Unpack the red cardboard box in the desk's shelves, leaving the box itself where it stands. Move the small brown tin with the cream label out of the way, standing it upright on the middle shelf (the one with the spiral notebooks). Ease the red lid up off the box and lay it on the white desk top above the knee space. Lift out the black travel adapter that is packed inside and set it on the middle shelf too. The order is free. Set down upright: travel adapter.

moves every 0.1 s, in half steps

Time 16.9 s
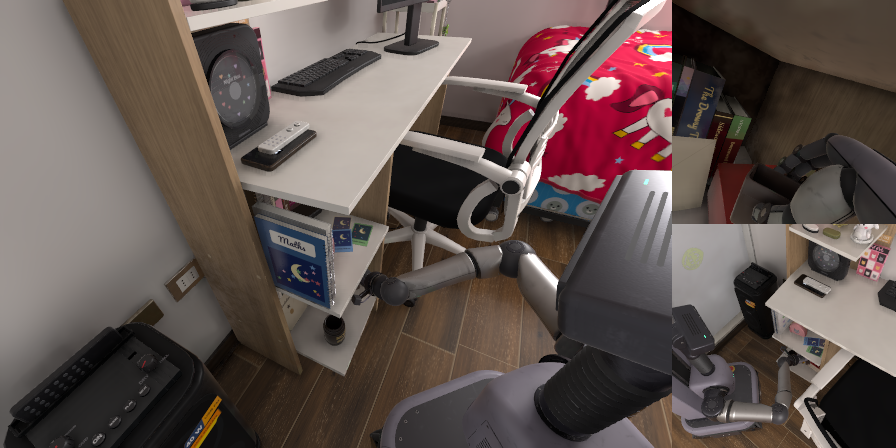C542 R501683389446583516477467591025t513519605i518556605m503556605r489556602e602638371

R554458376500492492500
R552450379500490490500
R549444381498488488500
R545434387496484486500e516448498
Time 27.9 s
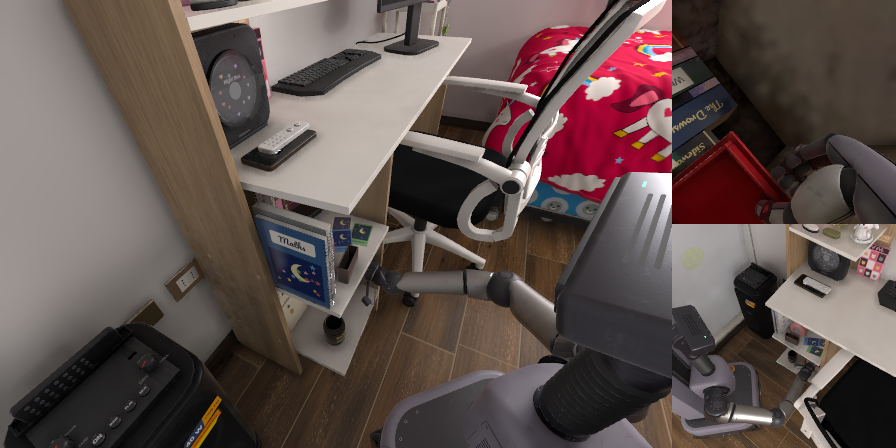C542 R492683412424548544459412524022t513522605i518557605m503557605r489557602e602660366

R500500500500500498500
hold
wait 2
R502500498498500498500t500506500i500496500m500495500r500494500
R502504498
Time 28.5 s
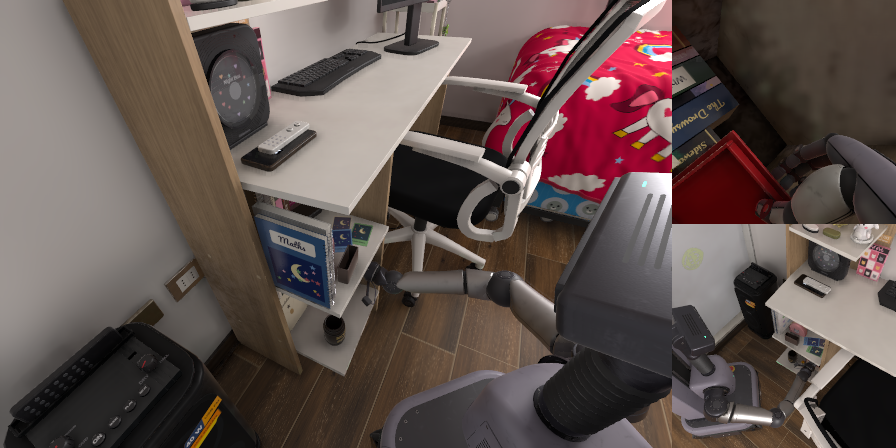C542 R492684412424549543458413525018t513524605i518555605m503555605r489554602e603660366

R504506496498500498500t500506500i500496500m500495500r500494500
R504508496t500506500i500495500m500495500r500494500
R504508496t500506500m500495500r500494500
Rt500506500i500495500m500495500r500494500
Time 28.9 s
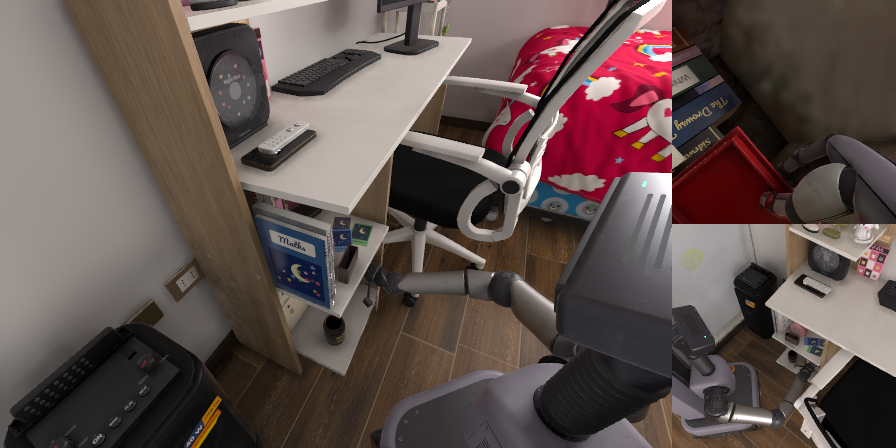C542 R493685412425550543457413525006t513531605i518550605m503548605r489547603e603661366

R502504498t500506500i500495500m500494500r500494500
Rt500501499i500495500m500494500r500499499
Ri500495500m500499500
R500498498t500508498i500498500m500498499r501497499
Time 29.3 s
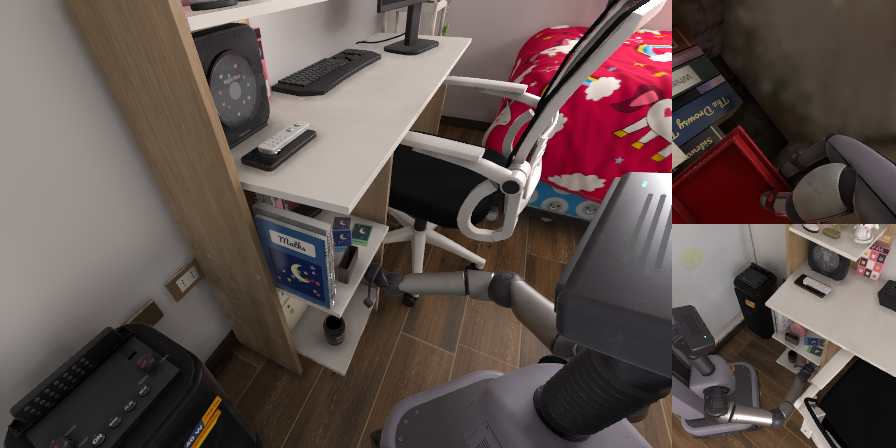C542 R493686412425550543457413525002t513531605i518545606m503545606r489546602e603661365

R502490498502500504500t501516496i500496498m500497498r501498499
R504480494506500510500t502521493i499494496m500495497r501497499
R510470490506500514500t502521492i499491496m501494497r501496498
R519462483504498516500i499489495m501493496
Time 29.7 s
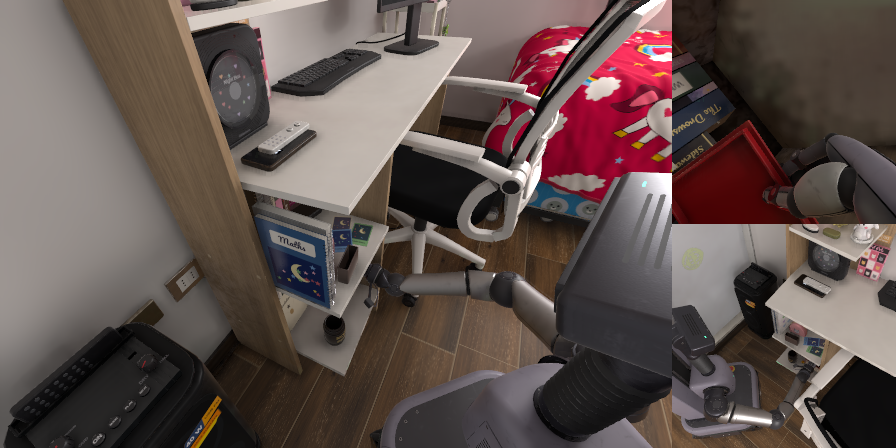C542 R494682411422545544462410523000t513536605i518548606m503545606r490545602e604661365

R537448467494496516500t501517493
R557438450482494515500i499487495r500498499e586492499
R580442434474494505500
R594458427470496495500
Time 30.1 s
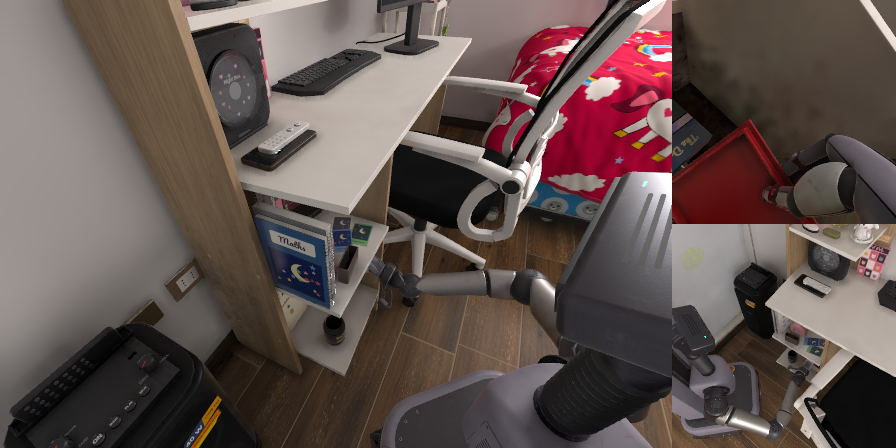C542 R504673403418544538467411531000t514536605i517547606m504545605r490544602e617659366

R606480429475500481500
R612504433477502469500
R612524443483506461500
R609538453489508456500
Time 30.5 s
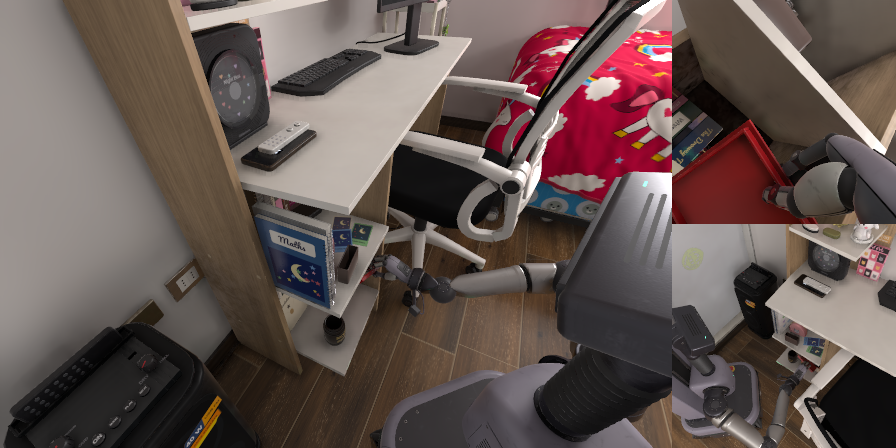C542 R523674392428561533454422543000t514536605i517547606m504545605r490544602e636649364

R605548463493510454500
R605554473497512454500
R603554483499514454500e559462466
R596550489501514456500
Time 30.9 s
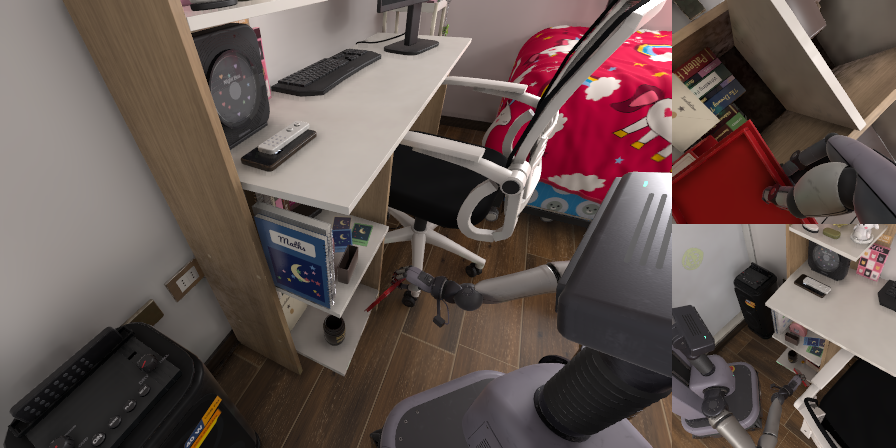C542 R541684388449578537438437547000t514536605i517547606m504545605r490544602e648640359

R584538496501512464500
R566526502501510474500
R542512503
R520504503500504492500
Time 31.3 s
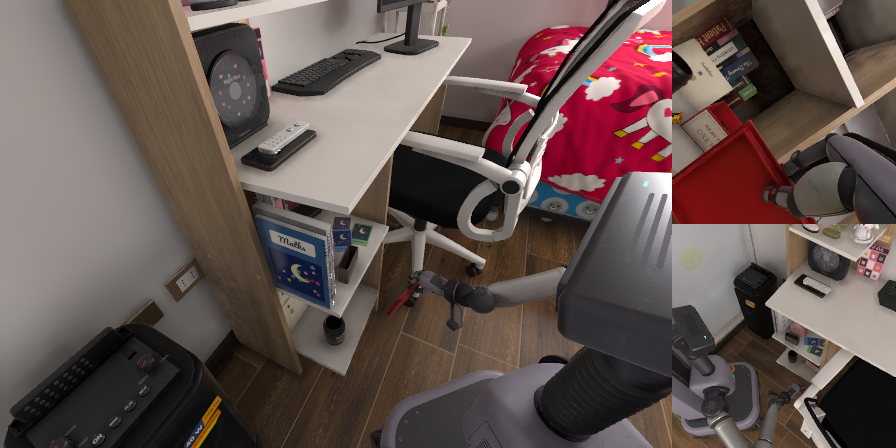C542 R552688388462584539433446550000t514536605i517547606m504545605r490544602e654636354

R506500500t499516493m500494497
hold
hold
hold
hold
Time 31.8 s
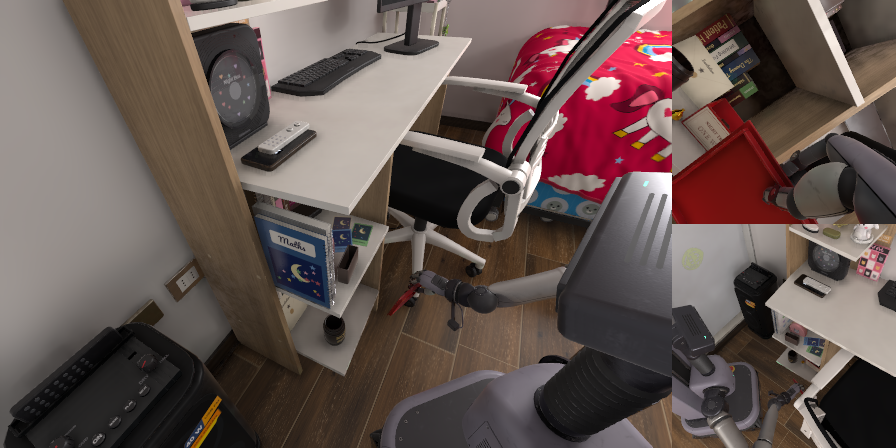C542 R553689388463584540432447551000t513535605i517547606m503545605r490544602e655636354

R500492500e502496498
R500484500e498486500
R500474500e502478498
R498466500e498466502
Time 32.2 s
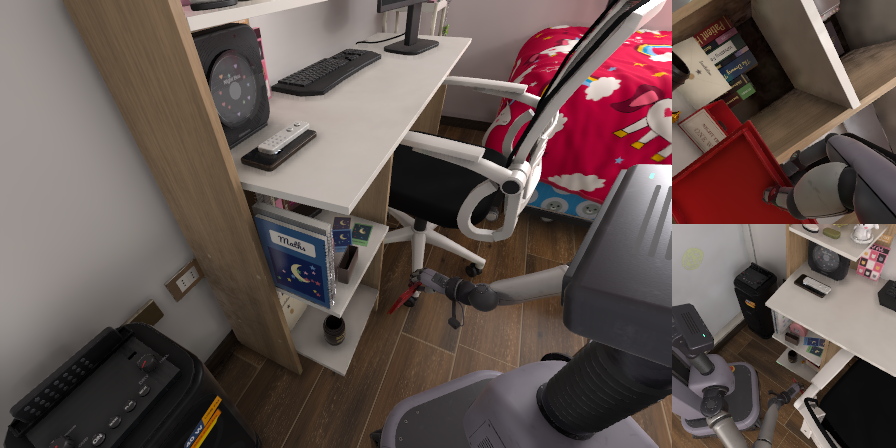C542 R553686388463584540432447551000t513535605i517547606m503545605r490544602e655634354

R498458500e500460500
R498450500e500450500
R500442500e502442498
R500434500e502438498
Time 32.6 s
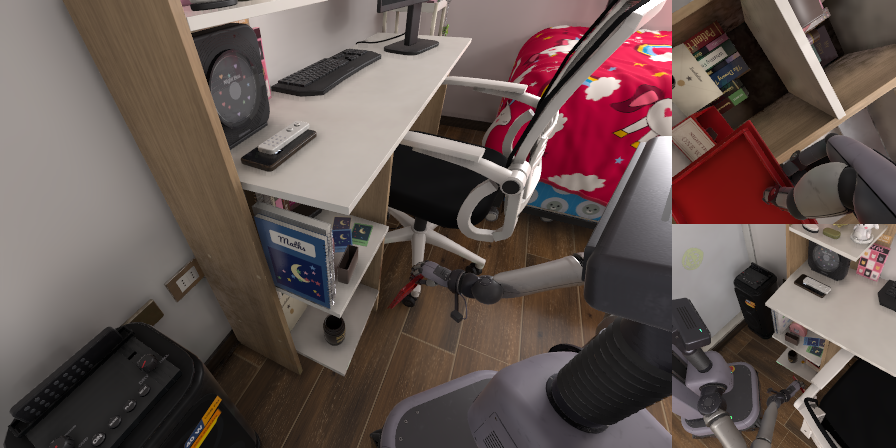C542 R553677388463584540432447551000t513535605i517547606m503545605r490544602e655626354

R500430500e502434498
R500430498e502434498
R500436500e502438498
R500438500e500440500
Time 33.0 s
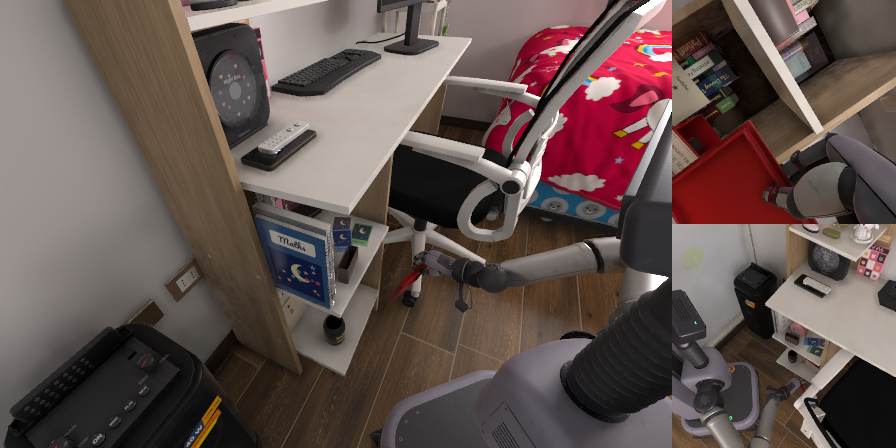C542 R553666388463584540432447551000t513535605i517547606m503545605r490544602e655615354

R498448500e500448500
R498448498e500448500
R498446498e500448500
R500442500e500442500
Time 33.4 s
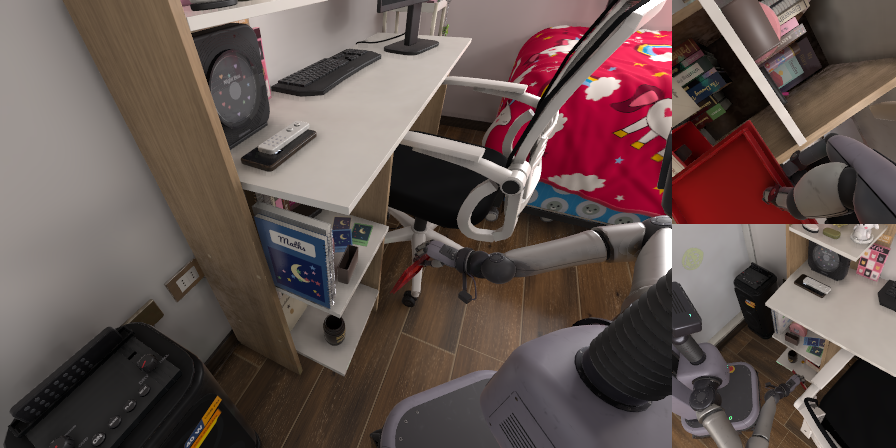C542 R553657388463584540432447551000t513535605i517547606m503545605r490544602e655606354

R500440500e502442498
R500442500e500442500
R500446498e502446498
R500446498t499516494i499487494r500499500e500446500
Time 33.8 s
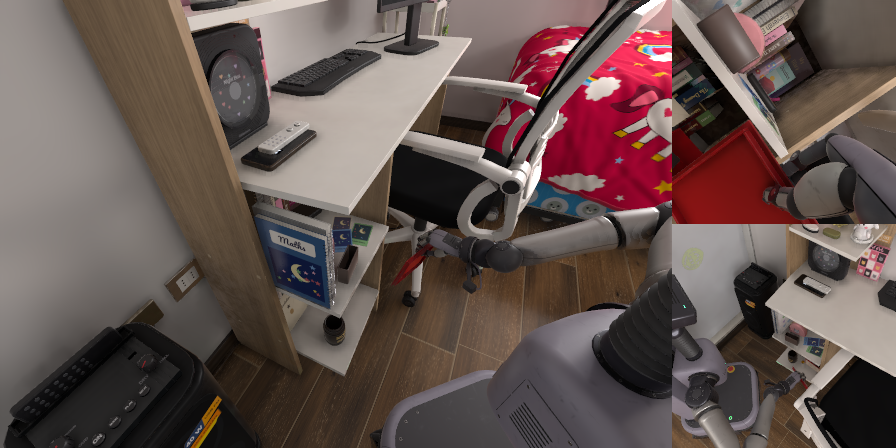C542 R553647388463584540432447551000t513535605i517547606m503545605r490544602e655597354

R498448500e502450498
R498450500e500450500
R498446500e500448500
R500442498e500442500
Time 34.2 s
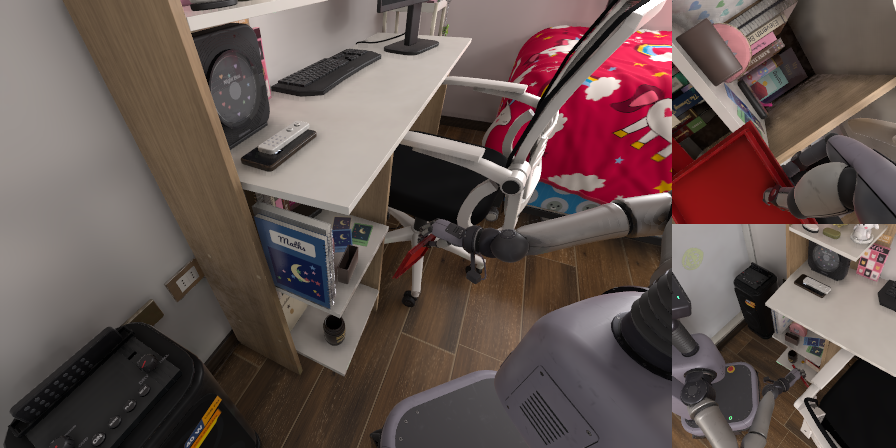C542 R553639388463584539432447551000t512535605i516547605m503545605r489544602e655588354

R500446500e502446498
R500446500e500446500
R498448500e500450500
R498446500e500448500
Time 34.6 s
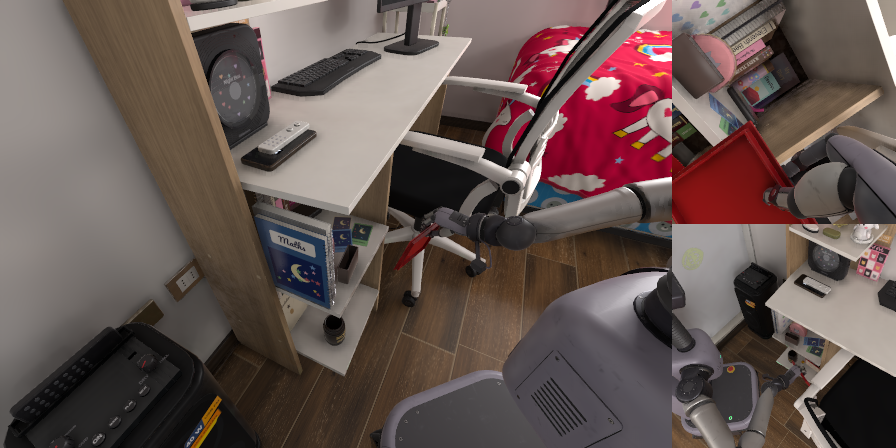C542 R553630388463584540432447551000t512535605i516547605m503545605r489544602e655579354

R498442498e500444500
R500442498e502440498
R500440498e500440500
R500446500e502446498
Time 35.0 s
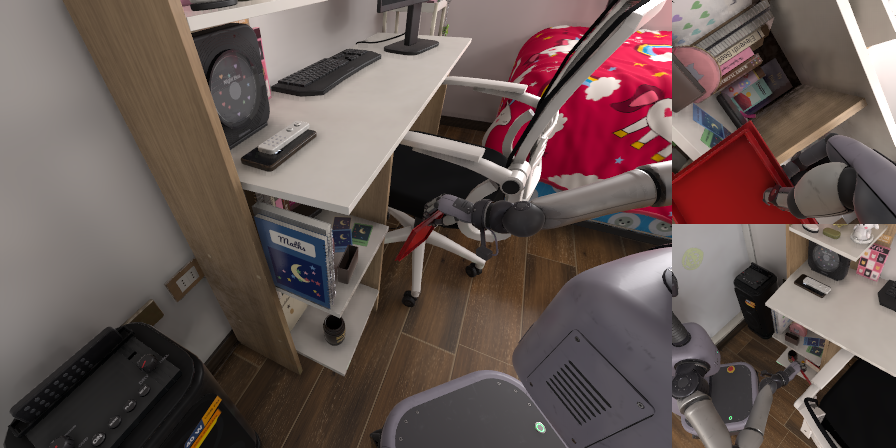C542 R553620388463584540432447551000t512535605i516547605m503545605r489544602e655570354

R500446500e502450498
R498446500e500450500
R498452500e500452500
R498450498e500450500
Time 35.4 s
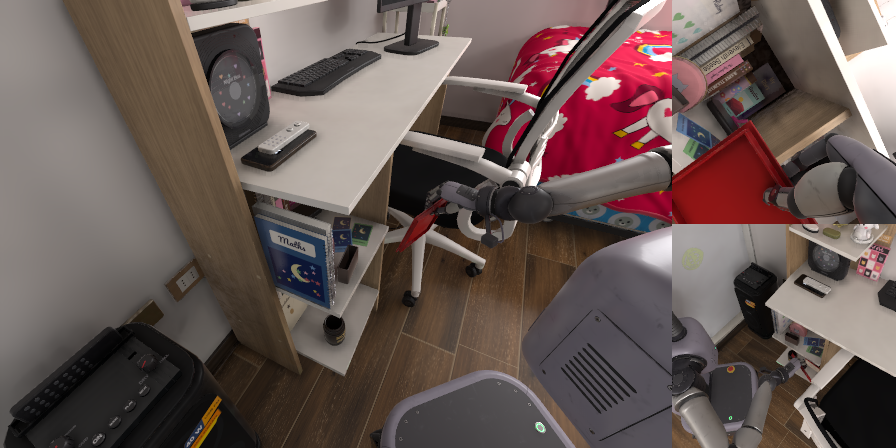C542 R553612388463584540432447551000t512535605i516547605m503545605r489544602e655561354

R500446500e502444498
R500442498e502442498
R500448500e500444500
R498456500e498452502
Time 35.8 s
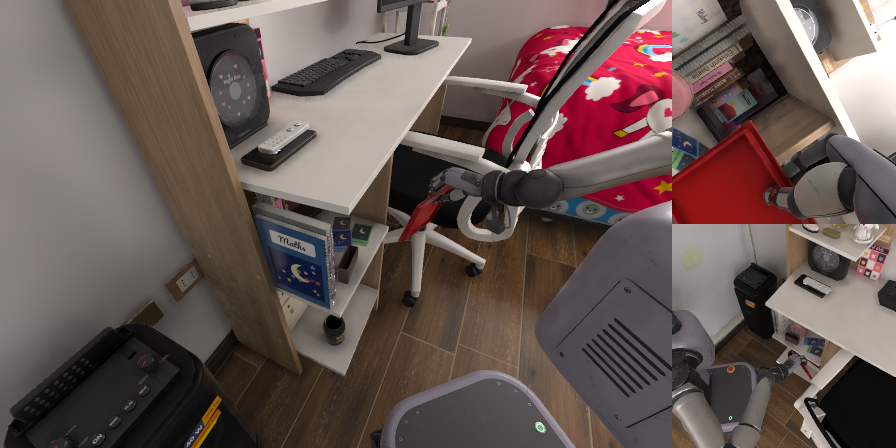C542 R553603388463584539432447551000t512535605i516547605m503545605r489544602e655552354

R498464500e498460502
R498474500e502472500
R500482498e498482500
Re498492500
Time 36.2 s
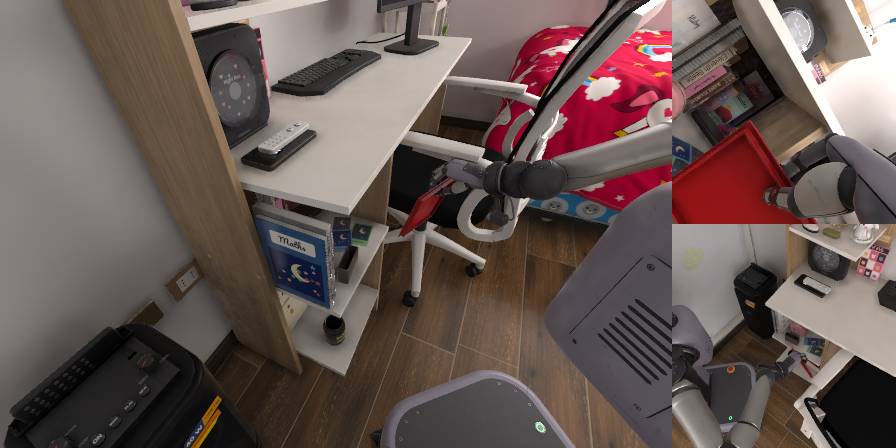C542 R553599388463584540432447551000t512535605i516547605m503545605r489544602e655546354

hold
Rt499515494m501495498r500498499
hold
hold
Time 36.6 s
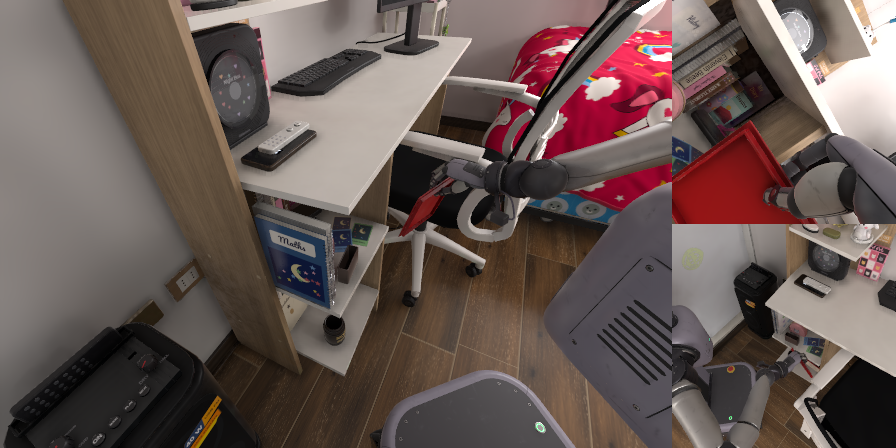C542 R553599388463584540432447551000t512535605i516547605m504545606r489544602e655546354

R500474500492504502500
R504448500484508506500
R506414498474514507500
R508392494466518511500
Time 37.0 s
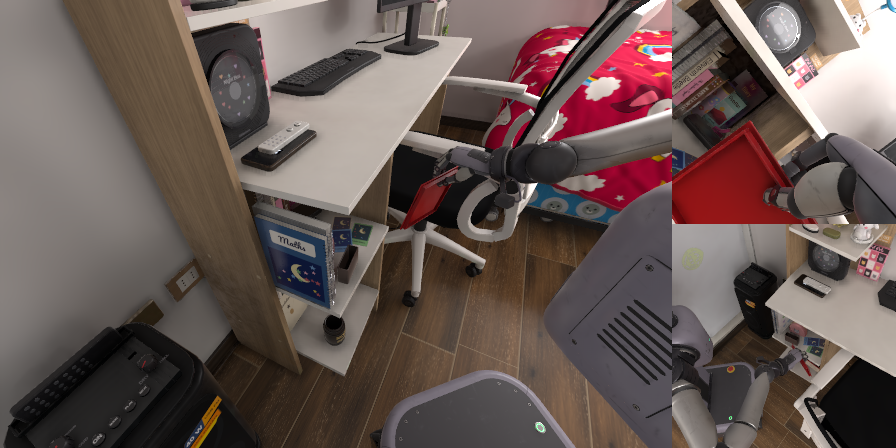C542 R554590388463587533437450560000t512535605i516547605m504545606r489544602e656542353

R506374492462522513500e515438476
R504366490462526515500e515440476
R500362486464528515500e505444482
R495360482467530517500e498440486
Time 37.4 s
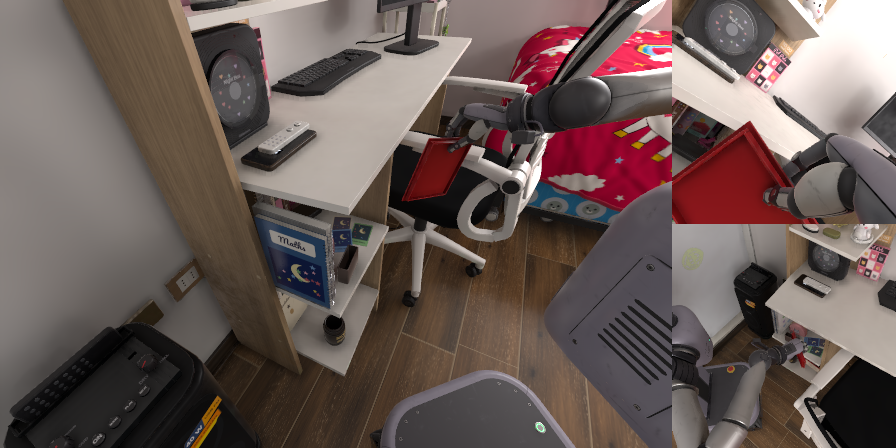C542 R554568387459589520451460578000t512535605i516547605m504545606r489544602e658531349

R487360478475530517500e486434492
R477362473483532518500e476430499
R465368471497534518500e458426509
R453380469511534518500e442424516
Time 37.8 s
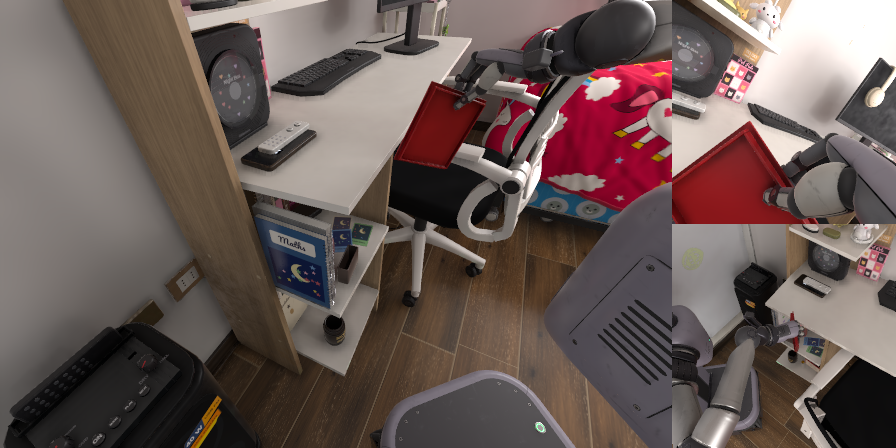C542 R550545382454586521471463588000t512535605i516547605m504545606r489544602e655520349

R445402470526532517500
R441426474536528513500
R441452480542522509500
R440470484546516507500
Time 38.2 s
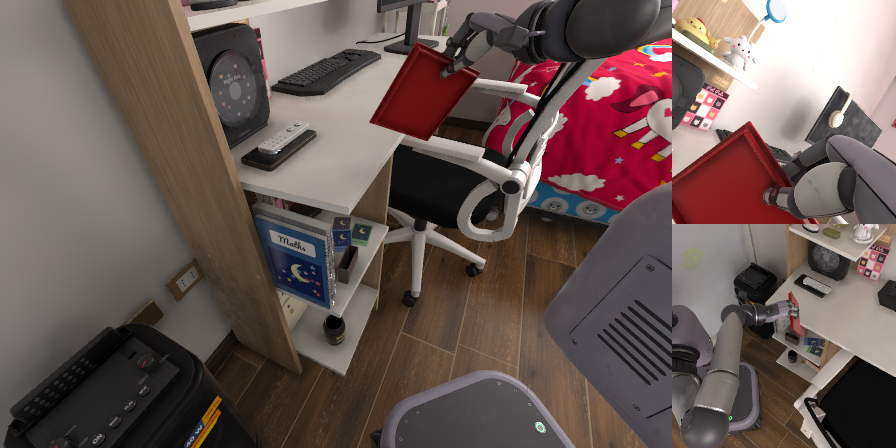C542 R541533379453576544488444582000t512535605i516547605m504545606r489544602e641508352

R444484490548512505500
R446494496550508503500
R450504503550506501500
R452512507550504501500
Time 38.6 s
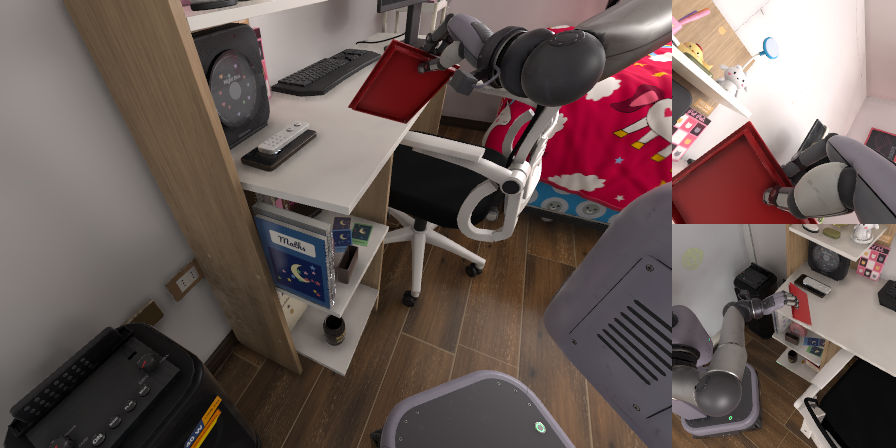C542 R532531380454559566493423564000t512535605i516547605m504545606r489544602e626502355

R456518513550502499500e417504522
R459522521550498497500e425512522
R463526531550496495500
R467530539548494495500
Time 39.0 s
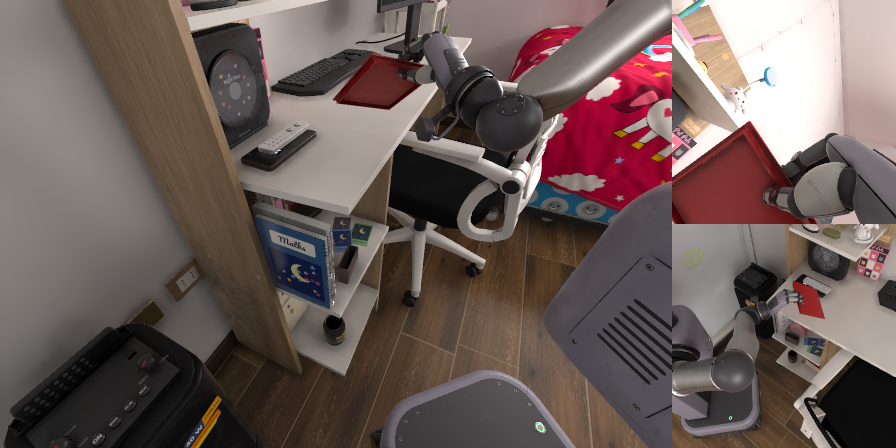C542 R526535384454538580492408539000t512535605i516547605m504545606r489544602e613503359

R472534551548490493500
R478536565546486493500t500516494i501488495m500494497
R487538588542480489500
R499538606538474487500
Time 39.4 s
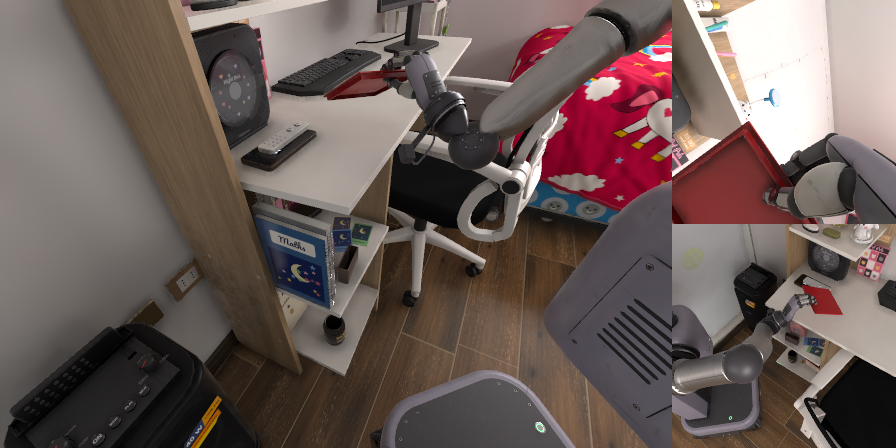C542 R522540396448519584486402513000t512535605i517547605m504545606r489544602e606507361

R512534622528470485500
R526528631519466483500t501516494i500489496
R538522635507466482500
R546514635497466482500
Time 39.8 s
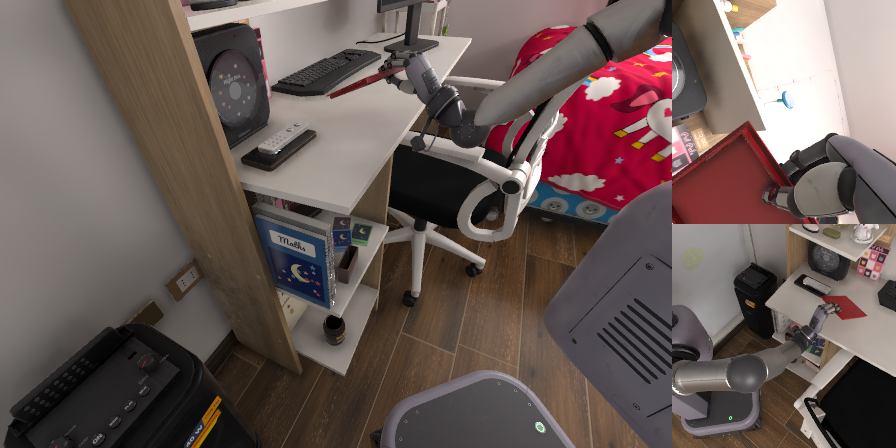C542 R525545418434515574476403499000t513535605i518547606m504545606r489544602e610511364

R552506634487468482500
R554502628481472481500
R545510605480478483500
R530520581484484488500
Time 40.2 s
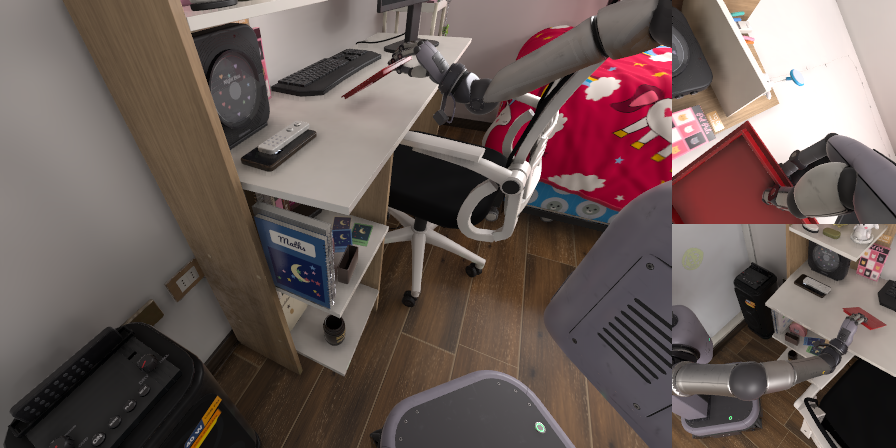C542 R533547438426529560466406503000t513535605i518547606m504545606r489544602e613514365

R511528548
R499530524
R496522508
hold
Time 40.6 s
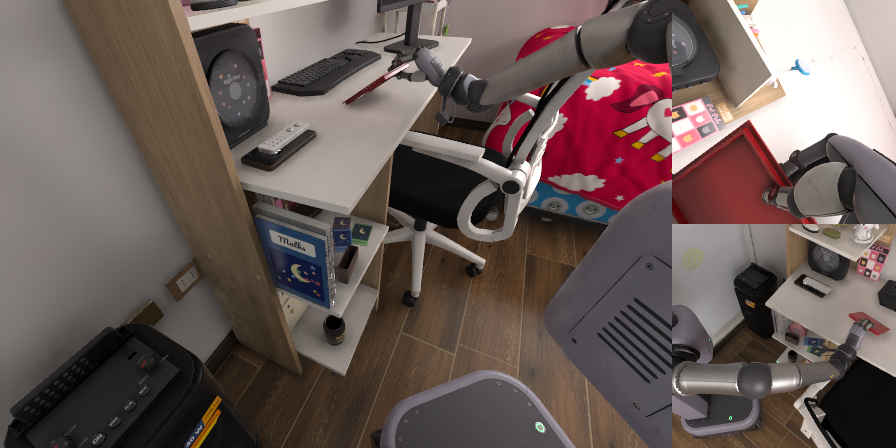C542 R534552443425532557464407505000t513535605i518547606m504545606r489544602e610519367

hold
hold
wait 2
R496498496
hold
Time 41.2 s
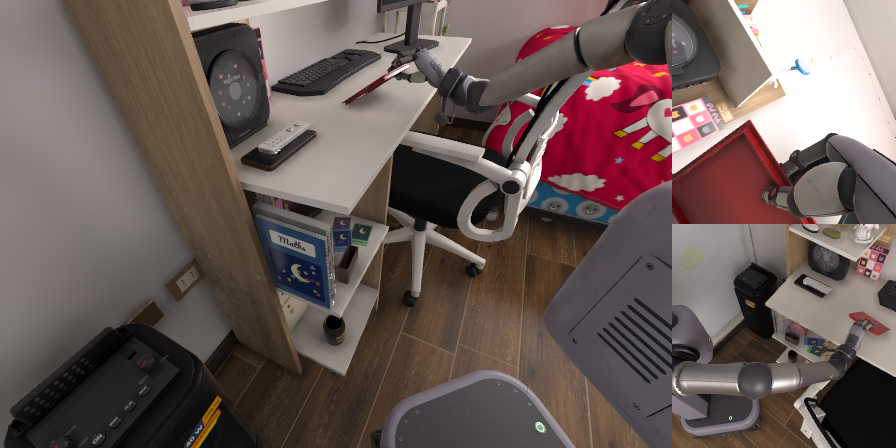C542 R533552443425532558464407505000t513535605i518547606m504545606r489544602e610520367

hold
hold
hold
R496496498496500498500t500508498i499494498m500497499
R498494498492502494500t501500500i500499500m500499500r500499500
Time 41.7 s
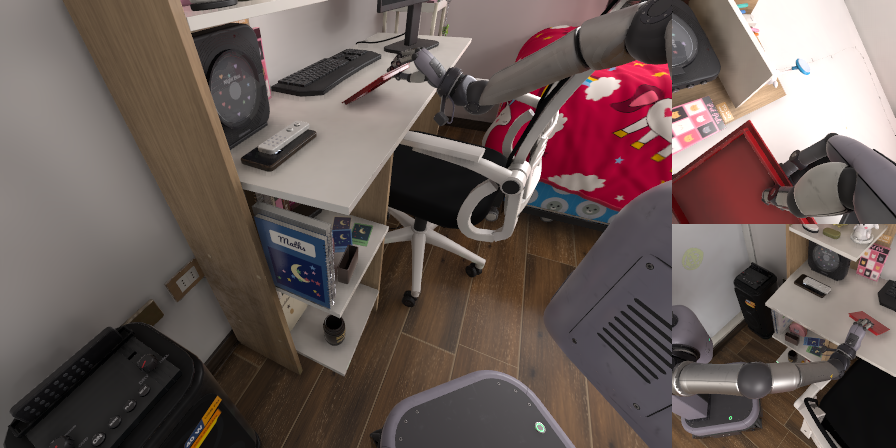C542 R533552443425533557464407506000t513534605i518547606m504545606r489544602e610519367

R502498494484504490500t500499500i500501500m500502500r500502500
R506508490478508485500t500498500i500503500m500503500r500503500e516470486
R510518488471510481500t499497499i500504499m500504499r500505500
R512526488465510477500t499491499i500508499m500507499r500508500
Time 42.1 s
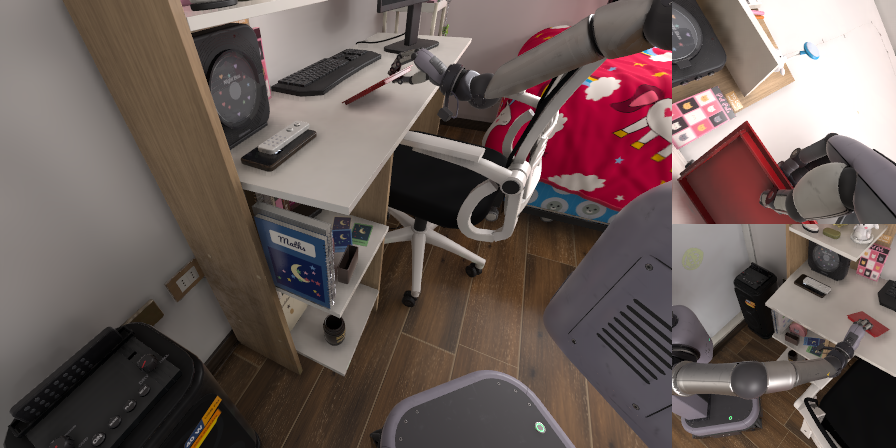C542 R534554442431547555457412520006t513531605i518551606m504549606r489548602e612515365

R510530490463510475500t499482498i500514499m500513499r500513500
R508536492465510475500t499486499i500510500m500512500r501510500
R504538494469510477500t500492500r500509500
R504538496473508481500
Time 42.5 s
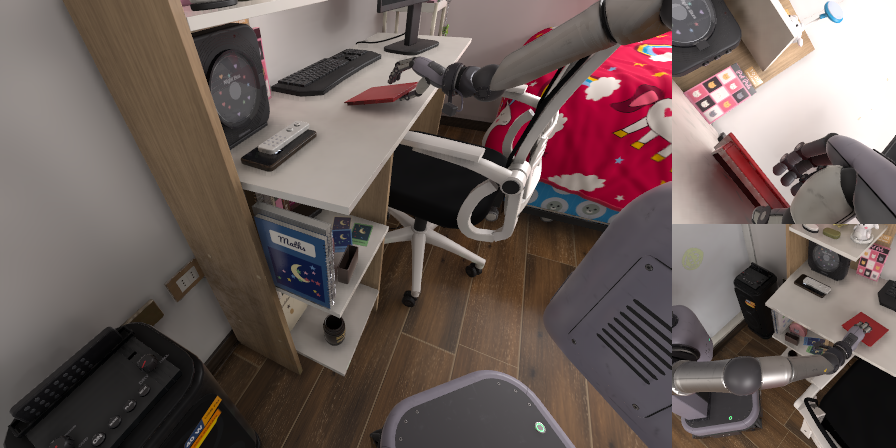C542 R536561441442566547447425539033t513516604i518562605m504561605r489560602e612510363

R504528494480506487500i499500500r500503500
R508518492488504492500
R512508488t500501500
R516502484
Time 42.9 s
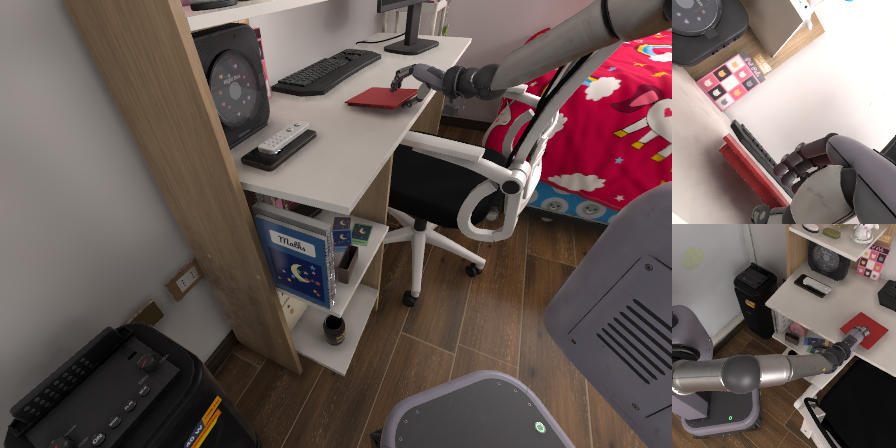C542 R538565440446572544444430545032t513518605i517562605m504562605r489562602e611508362

R521498481
R525494477
R529482469
R531470459500504504500t500499500
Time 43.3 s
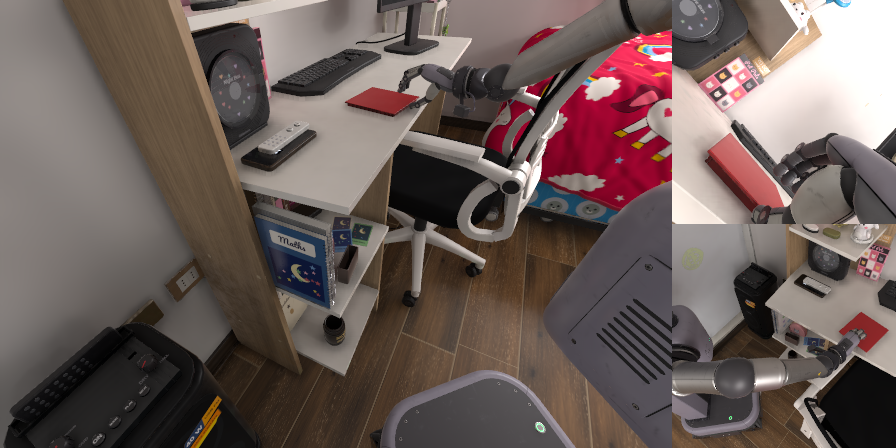C542 R542564436446572544444430545032t513517605i517562605m504562605r490562602e615506360

R530470431498512510500
R527480405495520518500
R519506385491528520500
R513530380487530522500
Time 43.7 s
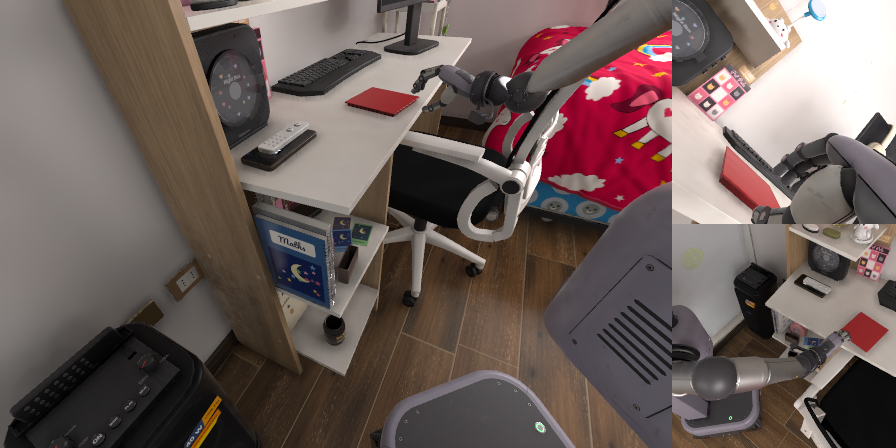C542 R547561420444568548457427553033t513517605i517562605m504562605r490562602e620497353

R505556386481530517500
R497574394478528515500
R483584401476528511500
R471588407474526509500
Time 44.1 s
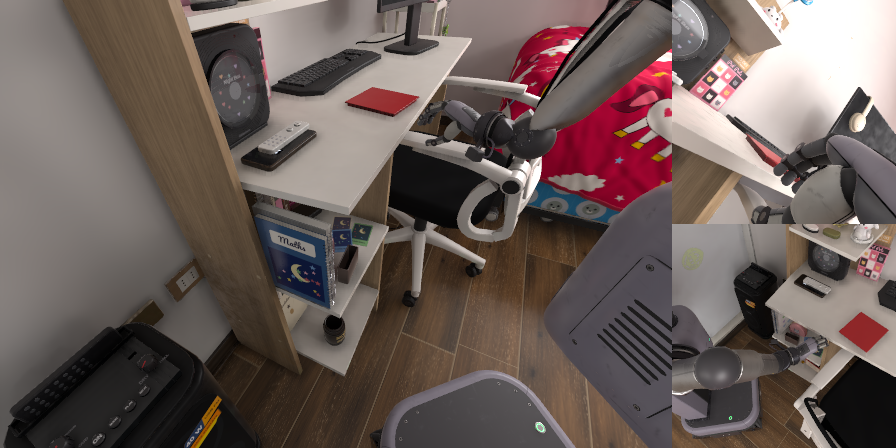C542 R546573403446569549474432568033t513517605i517562605m504562605r490562602e615496353

R456582415474524507500
R446572422474522505500
R446552438476518503500
R451532455482514501500
